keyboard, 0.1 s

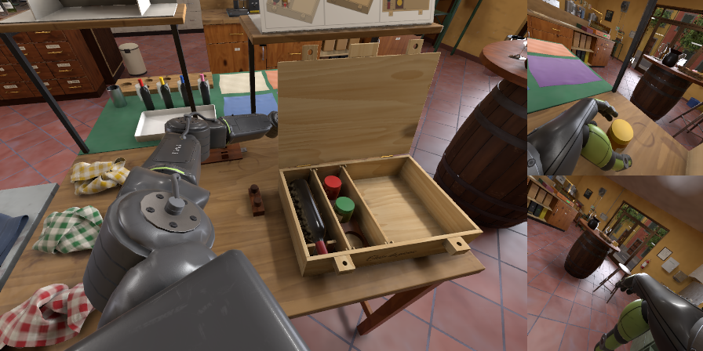R 568 310 -223, 31 91 27, 68 -41 61, 96, tips 15 -12 123, 21 106 124, 4 106 125, -13 107 122, -28 104 102. L 224 483 662, 81 54 -23, -28 0 -96, 71, tips 15 -4 125, 24 -90 126, 7 -90 125, -10 -40 66, -21 -39 60. Base. Head 55 45. Camera 537, 0 71 71, 100 0 0

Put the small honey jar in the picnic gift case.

-
